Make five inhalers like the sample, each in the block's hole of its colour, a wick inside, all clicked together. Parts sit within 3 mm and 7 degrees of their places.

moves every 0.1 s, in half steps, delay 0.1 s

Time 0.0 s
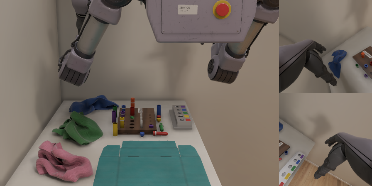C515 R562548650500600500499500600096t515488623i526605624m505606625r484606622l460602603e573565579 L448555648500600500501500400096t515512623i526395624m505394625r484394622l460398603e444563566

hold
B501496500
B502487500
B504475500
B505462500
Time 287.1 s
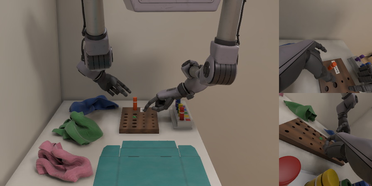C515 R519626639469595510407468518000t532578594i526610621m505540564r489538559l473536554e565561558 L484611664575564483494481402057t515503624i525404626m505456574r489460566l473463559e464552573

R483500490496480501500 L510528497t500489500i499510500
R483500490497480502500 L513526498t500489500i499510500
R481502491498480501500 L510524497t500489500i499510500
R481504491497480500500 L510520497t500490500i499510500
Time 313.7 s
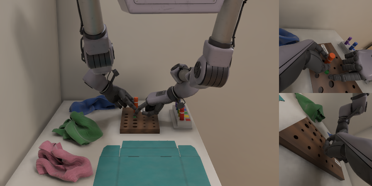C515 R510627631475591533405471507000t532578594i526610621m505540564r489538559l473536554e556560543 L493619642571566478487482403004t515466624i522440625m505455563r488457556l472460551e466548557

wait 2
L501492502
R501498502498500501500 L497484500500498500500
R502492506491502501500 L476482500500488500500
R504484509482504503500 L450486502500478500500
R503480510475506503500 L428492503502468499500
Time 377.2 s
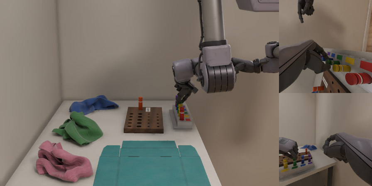C515 R592590666424563483443447563000t532578594i526610622m505540564r489538559l473536554e649552584 L542611640467587538440512421005t515468625i522441626m505456565r488458557l472460552e558560526

hold
hold
hold
Lt501494498i500505498
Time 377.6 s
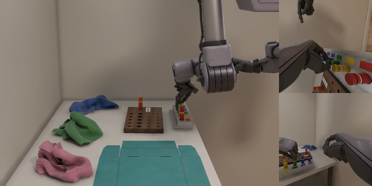C515 R592590666424563483443447563000t532578594i526610622m505540564r489538559l473536554e649552584 L542611640467587538440512421005t515468625i522441626m505456565r488458557l472460552e558560526

Lt500498500i500501500
Lt500501500i500499500
hold
Lt500501500
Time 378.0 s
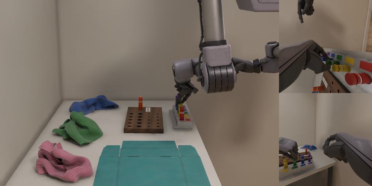C515 R592590666424563483443447563000t532578594i526610622m505540564r489538559l473536554e649552584 L542611640467587538440512421006t515469625i522439626m505456565r488458557l472460552e558560526

Lt500501500i500499500
Lt500503500i500497500
hold
Lt500501500m500501503r500501503l500501502
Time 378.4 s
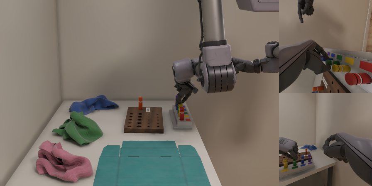C515 R592590666424563483443447563000t532578594i526610622m505540564r489538559l473536554e649552584 L542611640467587538440512421009t515471625i522438626m505456565r488458557l472460552e558560526

Lm500500506r500501505l500501504
L500496500t500501500i500499500m500501507r500501506l500502505
L500482500t500502500i500497500m500500506r500501505l500501504
L500468494497500497500l500501503
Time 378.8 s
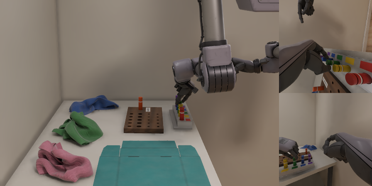C515 R592590666424563483443447563000t532578594i526610622m505540564r489538559l473536554e649552584 L542610640467587538440512421011t515472625i522436626m505457571r489460563l473462556e558560526

L496466470483502486500r500500502l500500502
L490472445467506473500m500500501
L488476427456508465500l500500501
L490482419453508462500
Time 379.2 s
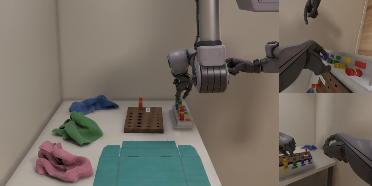C515 R592590666424563483443447563000t532578594i526610622m505540564r489538559l473536554e649552584 L541604632479594525439508421014t515474625i522433626m505456574r489460566l473462559e552560524

L491490429459506468500
L493500451470504476500
L497508475483502486500
L500510492
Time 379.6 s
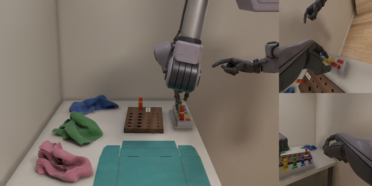C515 R592590666424563483443447563000t532578594i526610622m505540564r489538559l473536554e649552584 L541603618499600501437500422014t515474625i522433626m505457574r489460566l473462559e531557521

L501508499
hold
hold
hold
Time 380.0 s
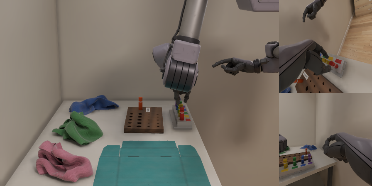C515 R592590666424563483443447563000t532578594i526610622m505540564r489538559l473536554e649552584 L541604618500600500437500422014t515474625i522433626m505457574r489460566l473462559e529557521

Lt501500500i500499500
Lt518494500i501490501m500500508r500501502
Lt541474490i504461496m500486535r500500519l500501508
Lt548455474i507437481m500441550r498470549l499491530
Lt530443460i506442473m500399521r493417543l491453543
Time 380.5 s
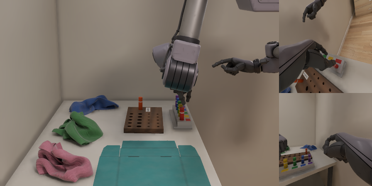C515 R592590666424563483443447563000t532578594i526610622m505540564r489538559l473536554e649552584 L541604618500600500437500422015t548459620i525406625m505451601r489461580l473464565e529557521

Lt499447460i503470481m500413493r491401509l483419517
Lt488468476i501489491m500455480r493429480
Lt490488492i501495496r497472480
Lt497502503i499509509m500508506r499495495
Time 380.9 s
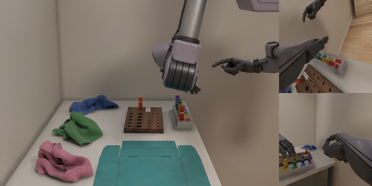C515 R592590666424563483443447563000t532578594i526610622m505540564r489538559l473536554e649552584 L541604618500600500437500422028t560400577i530361602m505353608r480359602l457385592e529557521

Lt496515510i495541525m500548519r503528517l502508506
Lt487529512i492573526m500590498r507578515l509543514
Lt475540506i492577511m500586465r508595475l515573492
Lt468541495i495552498m500549451r505566449l513564464
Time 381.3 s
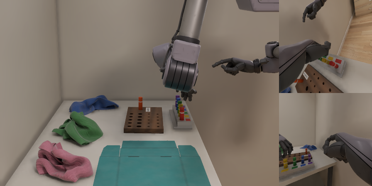C515 R592590666424563483443447563000t532578594i526610622m505540564r489538559l473536554e649552584 L541604618500600500437500422000t550420588i524416629m505429618r486417619l464413604e529557521

Lt476528493i498523496r501523460l506532461
Lt489512495i500505498m500502488l501507480
Lt492506494i500496501m500500496r500500494l500501494
Lt493504493l500500495
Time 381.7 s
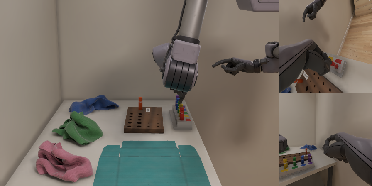C515 R592590666424563483443447563000t532578594i526610622m505540564r489538559l473536554e649552584 L541604618500600500437500422000t530451587i519465619m505457576r489460570l473463564e529557521

Lt492506496
Lt493505496i501488506
Lt493506495
Lt493505495
Lt494505494
Lt494506496i501483508
Li501482508
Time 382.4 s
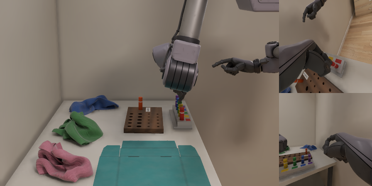C515 R592590666424563483443447563000t532578594i526610622m505540564r489538559l473536554e649552584 L541604618500600500437500422000t531453586i519468617m505456575r489460566l473463559e529557521

Lt494506495
hold
L500502500t498500498i500498501
L500510500i500498501
